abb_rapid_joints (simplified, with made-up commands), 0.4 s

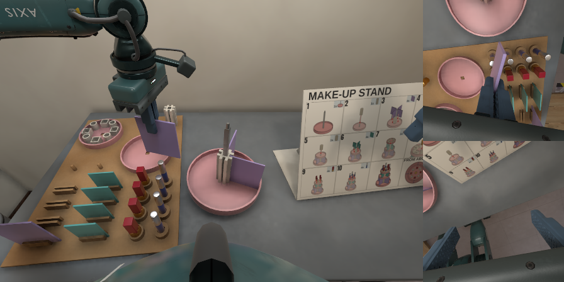R joints 137 80 -102 121 -64 115 -125, 302 -351 320, -1 -1 -100, -16 -99 1, 110. L joints 118 35 -106 106 -68 86 142, 422 126 235, 0 1 -100, -97 26 0, 3. Torso joints 317. Base. Camera 111 0 498, 71 0 -70, 0 -100 0
T_ROB_R: MoveAbsJ [137.2,79.6,-102.1,120.9,-63.8,115.3,-124.9], v10, fine, tool0;
T_ROB_R: g_MoveTo 110.0;
T_ROB_L: MoveAbsJ [117.9,35.1,-105.8,106.0,-68.2,85.5,141.8], v10, fine, tool0;
T_ROB_L: g_MoveTo 3.2;
Set_torso [317.5];
Set_base [0.0,0.0,0.0];

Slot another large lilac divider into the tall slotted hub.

T_ROB_R: MoveAbsJ [137.2,79.6,-102.1,120.9,-63.7,115.3,-124.8], v10, fine, tool0;
T_ROB_L: MoveAbsJ [114.6,19.1,-102.8,89.9,-67.1,86.3,136.9], v300, fine, tool0;
T_ROB_L: g_MoveTo 0.2;
Set_base [0.1,-0.1,0.0];
